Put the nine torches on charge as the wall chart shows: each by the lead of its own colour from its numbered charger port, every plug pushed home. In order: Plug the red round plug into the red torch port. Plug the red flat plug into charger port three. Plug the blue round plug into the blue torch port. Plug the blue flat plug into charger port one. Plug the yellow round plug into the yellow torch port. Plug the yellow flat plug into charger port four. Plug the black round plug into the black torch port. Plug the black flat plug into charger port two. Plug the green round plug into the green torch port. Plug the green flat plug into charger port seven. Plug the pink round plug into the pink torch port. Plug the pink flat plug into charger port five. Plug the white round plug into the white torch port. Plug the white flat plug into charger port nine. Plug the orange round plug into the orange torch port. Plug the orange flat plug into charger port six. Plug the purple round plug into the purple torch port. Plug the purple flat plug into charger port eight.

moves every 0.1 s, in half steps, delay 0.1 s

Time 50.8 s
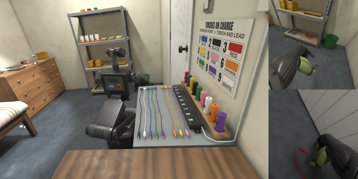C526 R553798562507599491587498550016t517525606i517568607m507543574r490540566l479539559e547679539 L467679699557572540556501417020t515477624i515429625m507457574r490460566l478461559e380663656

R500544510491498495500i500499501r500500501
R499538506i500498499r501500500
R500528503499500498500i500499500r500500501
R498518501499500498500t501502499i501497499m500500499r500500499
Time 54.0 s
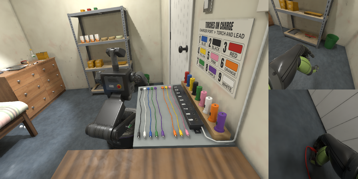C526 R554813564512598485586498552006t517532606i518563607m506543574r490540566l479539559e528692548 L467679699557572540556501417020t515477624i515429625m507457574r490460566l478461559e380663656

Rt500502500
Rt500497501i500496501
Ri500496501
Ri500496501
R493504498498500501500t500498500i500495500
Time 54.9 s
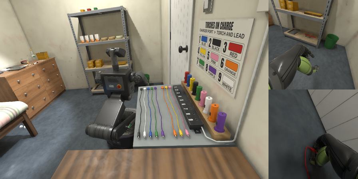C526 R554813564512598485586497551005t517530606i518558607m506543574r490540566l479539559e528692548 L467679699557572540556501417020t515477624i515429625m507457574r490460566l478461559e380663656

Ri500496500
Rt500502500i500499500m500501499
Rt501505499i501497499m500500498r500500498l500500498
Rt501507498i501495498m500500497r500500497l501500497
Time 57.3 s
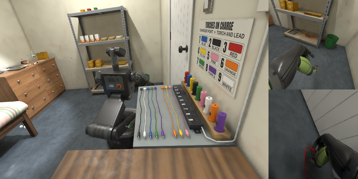C526 R551795561511598485586498552001t518534606i519556608m506544566r490542559l479541553e547678540 L467677699557572540556501417020t515477624i515429625m507457574r490460566l478461559e380663656

R500470500e498472501 L500472500e500470500
R500462500e498464501 L500462500e500462500
R500456500e500458500 L500456500e500458500
R500450500e503452497 L498450501e501456502
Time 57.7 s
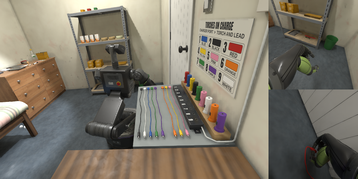C526 R551788561511598485586498552001t518534606i519556608m506544566r490542559l479541553e547672540 L467670699557572540556501417020t515477624i515429625m507457574r490460566l478461559e380656656

R500446500e507452496 L498448501e501456502
R500448500e506454498 L500450503e501456502
R500456500e500458500 L501456502e500458500
R500456500e500458500 L500456500e500458500
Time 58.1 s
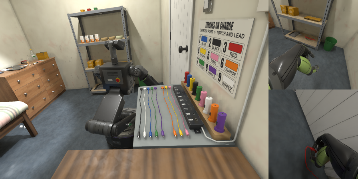C526 R551777561511598484586498552001t518534606i519556608m506544566r490542559l479541553e548661539 L467660699557572540556501417020t515477624i515429625m507457574r490460566l478461559e380646656

R500458500e498460501 L498460501e500458500
R500456500e500458500 L498458501e500458500
R498456501e500458500 L498458501e500458500
R500454500e502456499 L498456501e500458500
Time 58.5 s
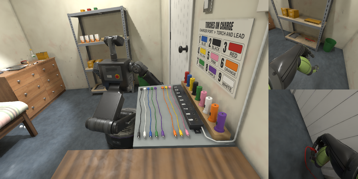C526 R551768561511598485586498552001t518534606i519556608m506544566r490542559l479541553e548652539 L467651699557572540556501417020t515477624i515429625m507457574r490460566l478461559e380637656

R500456500e500458500 L498458501e500458500
R500458500e498460501 L498460501e500458500
R500456500e500458500 L500458500e500458500
R500456500e500458500 L500456500e500458500
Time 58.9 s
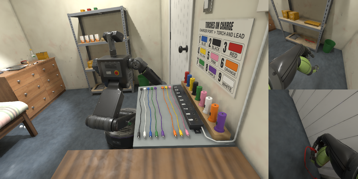C526 R551759561511598484586498552001t518534606i519556608m506544566r490542559l479541553e548643539 L467642699557572540556501417020t515477624i515429625m507457574r490460566l478461559e380628656

R500458500e498460501 L500458500e500458500
R500460500e498462501 L498460501e499460498
R498456501e502458499 L498456501e500458500
R500454500e502458499 L498456501e500458500
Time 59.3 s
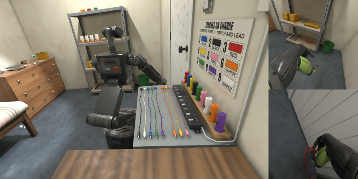C526 R551750561511598485586498552001t518534606i519556608m506544566r490542559l479541553e548634539 L467633699557572540556501417020t515477624i515429625m507457574r490460566l478461559e380619656

R500456500e500458500 L498458501e500458500
R500460500e498460501 L498460501e499460498
R498458501e500460500 L498458501e500458500
R498456501e500460500 L498458501e500460500
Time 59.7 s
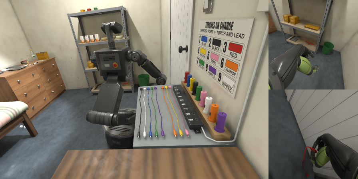C526 R551741561511598484586498552001t518534606i519556608m506544566r490542559l479541553e548625539 L467624699557572540556501417020t515477624i515429625m507457574r490460566l478461559e380610656

R500458500e500460500 L497460500e500460500
R500460500e498462501 L499462498e499462498
R500458500e498460501 L500460500e500460500
R500456500e500458500 L500458500e500458500
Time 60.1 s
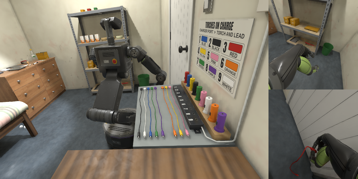C526 R551732561511598484586498552001t518534606i519556608m506544566r490542559l479541553e548617539 L467615699557572540556501417020t515477624i515429625m507457574r490460566l478461559e380602656

R500456500e500458500 L498456501e500458500
R500454500e502458499 L498454501e500458500
R497456500e500460500 L498458501e500458500
R497458500e500460500 L497458500e500458500
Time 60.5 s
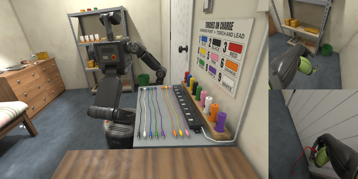C526 R551723561511598484586498552001t518534606i519556608m506544566r490542559l479541553e548608539 L467606699557572540556501417020t515477624i515429625m507457574r490460566l478461559e380593656

R498460501e497462500 L497460500e499460498
R500458500e498460501 L498458501e500458500
R500456500e500458500 L500458500e500458500
R500456500e500458500 L499458498e500458500
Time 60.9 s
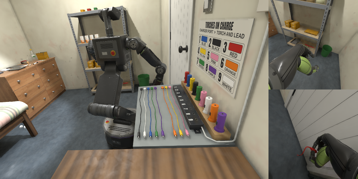C526 R551715561511598484586498552001t518534606i519556608m506544566r490542559l479541553e548599539 L467597699557572540556501417020t515477624i515429625m507457574r490460566l478461559e380584656

R500458500e498460501 L497458500e500458500
R499462498e494464502 L497464500e499460498
R500468500e493468504 L498470501e497464497
R499476498e494476502 L498478501e499474498
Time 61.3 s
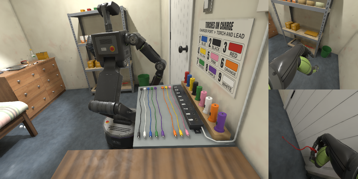C526 R551706561511598484586498551001t518534606i519556608m506544566r490542559l479541553e547590540 L467589699557572540556501417020t515477624i515429625m507457574r490460566l478461559e380575656

R498484501e498486501 L497484500e500484500
hold
R500494500
hold
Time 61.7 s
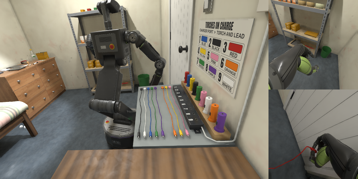C526 R551704561511598484586498552001t518534606i519556608m506544566r490542559l479541553e547587540 L467587699557572540556501417020t515477624i515429625m507457574r490460566l478461559e380571655

hold
hold
hold
hold
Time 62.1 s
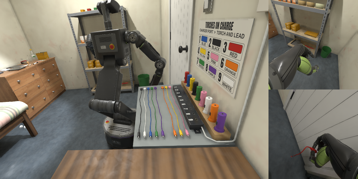C526 R551704561511598484586498552001t518534606i519556608m506544566r490542559l479541553e547587540 L467587699557572540556501417020t515477624i515429625m507457574r490460566l478461559e380571655

hold
R498496501 Li500501500
R498494507t500502499i501495498 Lt500497500i500505500
R500488516501500502500m500500499r500501499
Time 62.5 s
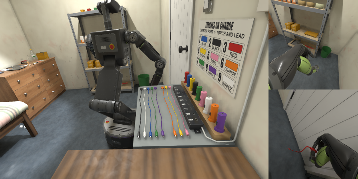C526 R551704562511598484586498552001t518534606i519556608m506544566r490542559l479541553e547587540 L467587699557572540556501417019t515477624i515430625m507457574r490460566l478461559e380571656

R500480528m500501498l500500499 Lt500497501i500504500
R503474542504498502500i500495497r500501498 Lt500497501
R504464559505496503500 Lt500501500
R503456570504496505500 Lt501495499i501506499m500500499r500500499
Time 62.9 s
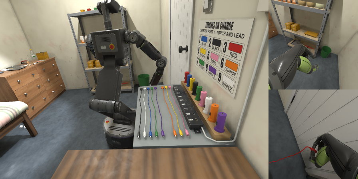C526 R551700569510599486585499552002t518534607i519556608m506545565r490543557l478541552e550585541 L467587699557572540556501417013t515474625i515434625m507457574r490460566l478461559e380571656

R503450583504496505500e530472524 Lt500498500i500501500m499500500r500500501
R503448588507496505500e528472528 L499496498500502503500r500500501
R504444593507496505500 L497496497499504508500m500500501
R505444591505494506500 L496496495500508513500
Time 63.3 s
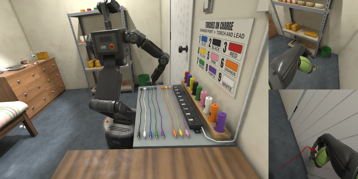C526 R552689587507599490584500555002t518534607i519556608m506545564r490543557l478541552e556579545 L467587699556573539555502417011t515472625i515436625m506457574r490460567l478461559e380571656

R504442593505494506500 L495494494500510516500
R504442593507496505500 L494492492500510518500r500500499
R502438591507496505500 L495492491501512523500
R502434584505496506500e520474528 L494494489500514526500
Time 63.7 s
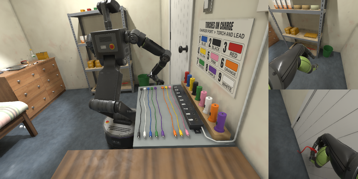C526 R554677607503600495582501558002t518534607i519556608m506545564r490543557l478541552e560574550 L466586697548580535549509413011t515472625i515435625m506457574r490460566l478461559e380568657

R499428578508496506500e522468523 L495494488499516527500
R495424569508494506500 L494494489499516527500
R492414563508494506500 L495492488499516527500
R490408557506494508500 L495492488500516528500
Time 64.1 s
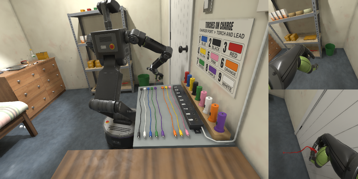C526 R553662624498600500579502561002t518534607i519556608m506545564r490543557l478541552e564568555 L465586695535588531536517408011t515472625i515435625m506457574r490460566l478461559e381564660

R487404550505494506500 L495494488502516527500
R487402547507494505500 L494494489502514527500e509474514
R486400545508496506500 L494494489499514527500
R486400545506496508500t499503498m500500499l500501499e516462510 L494494489499516527500
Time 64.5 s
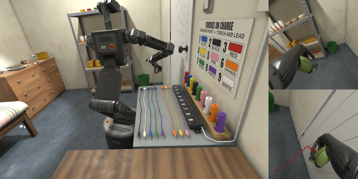C526 R551642635494600504576502565002t518534607i519556608m506545564r490543557l478541552e568561556 L463585693520594529521524405011t515472625i515435625m506457574r490460566l478461559e383560662

R486398545506494508500e514464514 L495496488499516527500
R484400544506494508500e511468514 L495494488499516527500
R484400544506494508500 L495494488500514528500
R486398545508494506500 L495494488502514527500
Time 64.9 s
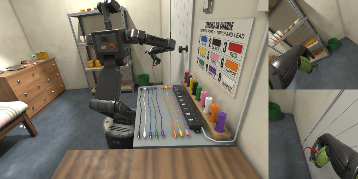C526 R548621645488599509574503568002t517534607i519556608m506545564r490543557l478542551e571553558 L462585691503596527504526404011t515472625i515435625m506457574r490460566l478461559e385555664

R486398545508496506500 L495496488499516527500
R484400544506496508500 L495496488499516527500
R482398541506494508500 L494496487499516527500
R479398538507494505500 L494496487500516526500
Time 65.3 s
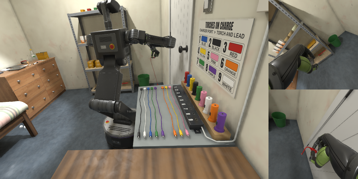C526 R545600654482598513571503570002t517534607i519556608m506545564r490543557l478542551e573549562 L461584688486595528488526404011t515472625i515435625m506457574r490460566l478461559e389552666

R476398530507494505500e503474529 L495494488500514526500
R473398524506494508500e501470530 L495496488500514526500
R469398515506496508500 L495496488499512524500
R465400508506496508500 L495498491499512521500
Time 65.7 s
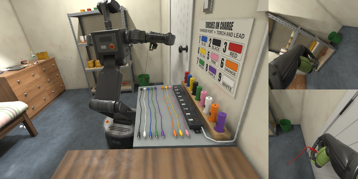C526 R540578661477596517568503574002t517534607i519556608m506545564r490543557l478542551e573543568 L460584686471591530473523406011t515472625i515435625m506457574r490460566l478461559e392549667

R460398502507494505500 L495496494500510516500
R456398497507494505500 L496498493499506511500
R455398493506494508500 L498498494501504507500
R455398493506494508500e494464534 L497498497501502504500e504492502
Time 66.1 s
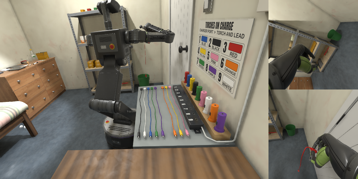C526 R532557661473594521565502576002t517534607i519556608m506545564r490543557l478542551e573538574 L459583685463587532465519408011t515472625i515435625m506457574r490460566l478461559e394547668

R455398493505496506500e492460538 Le500490503
R455398493505496506500e487460544
R454400491505494506500e486460543
R454398491506494508500e482454541
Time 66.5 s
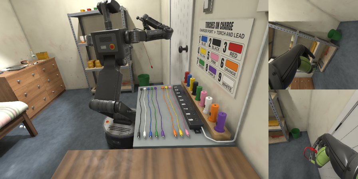C526 R523535660467592524562502579002t517534606i519556608m506545564r490543557l478542551e571530582 L459583685462587533464519408011t515472625i515435625m506457574r490460566l478461559e394545668

R455398493506494508500
R457402491505494506500
R458408493507496505500e479446531
R461416493507496505500e483442517
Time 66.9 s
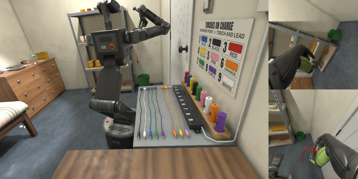C526 R513514659462589526558501581002t517534606i519556608m506545564r490543557l478542551e567520590 L459583685462587532464519408011t515472625i515435625m506457574r490460566l478461559e394545668

R469432494504496505500e483450511
R476448493503498503500e485466513
R486470496e491482508
hold
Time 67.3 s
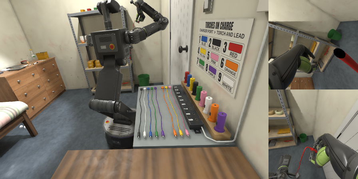C526 R508501658459587528557500582002t517534606i519556608m506545564r490543557l478542551e563509594 L459583685462587533464519408011t515472625i515435625m506457574r490460566l478461559e394545668

hold
hold
hold
hold
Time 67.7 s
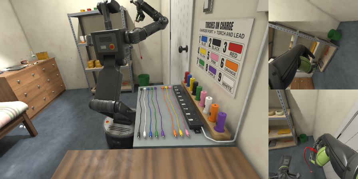C526 R508501658459587528557500582002t517534606i519556608m506545564r490543557l478542551e563508594 L459583685462587532464519408011t515472625i515435625m506457574r490460566l478461559e394545668

R496498498 L496498498
R495496497 L494498499
hold
hold
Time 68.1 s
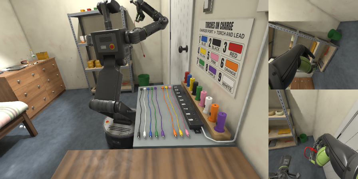C526 R507501658459587528557500582002t517534606i519556608m506545564r490543557l478542551e563508594 L458583685462587532464519408011t515472625i515435625m506457574r490460566l478461559e394545668

hold
hold
R493490498501498502500
R490484498e499486496
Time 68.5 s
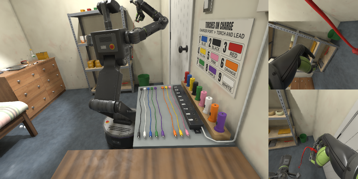C526 R507500658459587528557500582002t517534606i519556608m506545564r490543557l478542551e563508594 L458583685462587532464519408011t515472625i515435625m506457574r490460566l478461559e394545668

hold
R497494497
hold
hold
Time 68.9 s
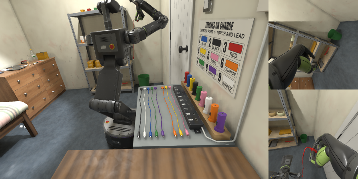C526 R506499658459587528556500583002t517534606i519556608m506545564r490543557l478542551e563506593 L458583685462587532464519408011t515472625i515435625m506457574r490460566l478461559e394545668

hold
hold
hold
hold
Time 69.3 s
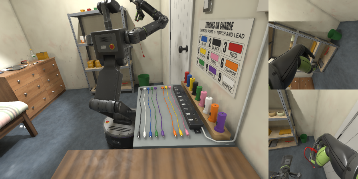C526 R506499658458587528556500583002t517534606i519556608m506545564r490543557l478542551e563506593 L458583685462587532464519408011t515472625i515435625m506457574r490460566l478461559e394545668

hold
hold
B495500494
B484500481
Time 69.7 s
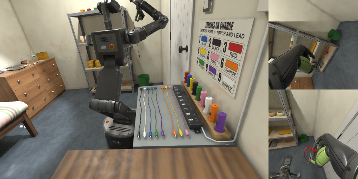C526 R506499658459587528556500583002t517534606i519556608m506545564r490543557l478542551e563506593 L458583685462587532464519408011t515472625i515435625m506457574r490460566l478461559e394545668

B472500466
B461500453
B452500442
B444501434
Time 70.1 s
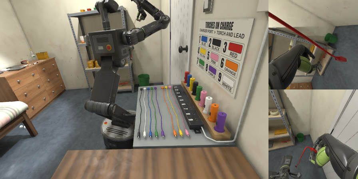C526 R512499638462587532565500576002t517534606i519556608m506545564r490543557l478542551e561506572 L467583670466587536454519413011t515472625i515435625m506457574r490460566l478461559e400545662

B440501429
B438502426
B439502425
B442502429
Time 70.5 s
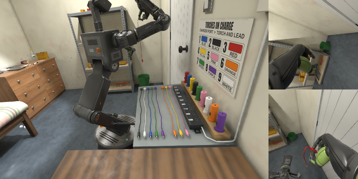C526 R516499597470586540580500560002t517534606i519556608m506545564r490543557l478542551e551506524 L479583638474587543437519425011t515472625i515435625m506457574r490460566l478461559e411545645

B448501437
B455501446
L500500503 B465500457
B476500471
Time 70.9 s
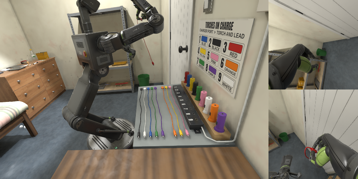C526 R513498563477586545589500545002t517534606i519556608m506545564r490543557l478542551e533506483 L484583610483586547424519437011t515472625i515435625m506457574r490460566l478461559e419545628

B488500486
B496496492
B496488484
B492477470
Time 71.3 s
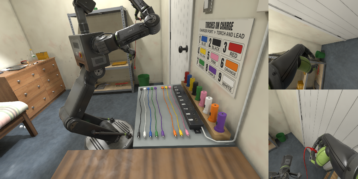C526 R512499555480587546591500541001t517534606i519556608m506545564r490543557l478542551e526506471 L485583603485587547421519441011t515472625i515435625m506457574r490460566l478461559e421545623

Rt501503498 B486467455
B482458444
B478452434
B476448429
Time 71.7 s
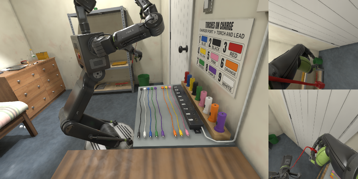C526 R522499523486587548596500527001t518534606i519556608m506545564r490543557l478542551e524506442 L502583574492587549414519453011t515472625i515435625m506457574r490460566l478461559e439545606

B475447427
B476448428
B478451432
B480456439
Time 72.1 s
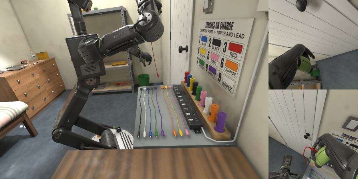C526 R528499474497586550600500506001t518534606i519556608m506545564r490543557l478542551e513506396 L520583528502587550406519472011t515472625i515435625m506457574r490460566l478461559e464545574

B484464449
B488473462
B493483476
Rt500505497i501493496 B497493491
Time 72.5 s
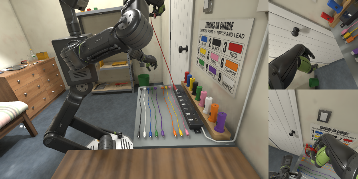C526 R525499442504586550600500492001t518534606i519556608m506545564r490543557l478542551e498506364 L525583497509586549403519486011t515472625i515435625m506457574r490460566l478461559e478545547

Rt500503498i501495497
hold
Rt500502499
hold
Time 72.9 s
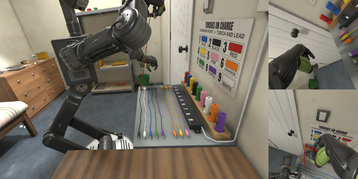C526 R525499442504587550600500491001t518534606i519556608m506545564r490543557l478542551e497506361 L525583497510587549403519486011t515472625i515435625m506457574r490460566l478461559e479545544

hold
hold
hold
hold
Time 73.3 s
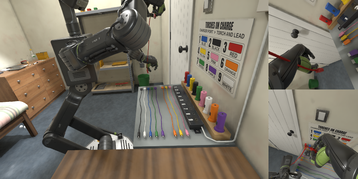C526 R525499440504586550600500491002t518534607i519556608m506545564r490543557l478542551e496506360 L525583496510587549403519487011t515472625i515435625m506457574r490460566l478461559e479545544

hold
hold
hold
hold
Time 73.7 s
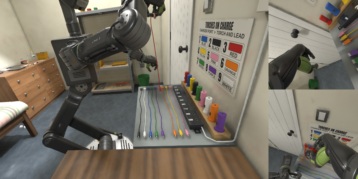C526 R525499441504587550600500491002t518534607i519556608m506545564r490543557l478542551e496506360 L525583496510587549403519486011t515472625i515435625m506457574r490460566l478461559e479545544

hold
hold
hold
hold
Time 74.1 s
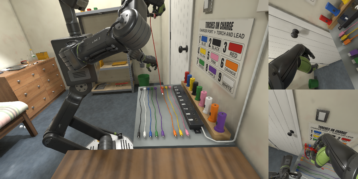C526 R525499441504587550600500491002t518534607i519556608m506545564r490543557l478542551e496506360 L525583496510587549403519486011t515472625i515435625m506457574r490460566l478461559e479545544

hold
hold
hold
hold
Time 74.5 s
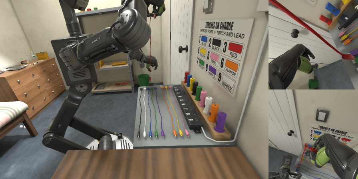C526 R525499441504587550600500491002t518534607i519556608m506545564r490543557l478542551e496506360 L525583496510587549403519486011t515472625i515435625m506457574r490460566l478461559e479545544

hold
hold
hold
hold
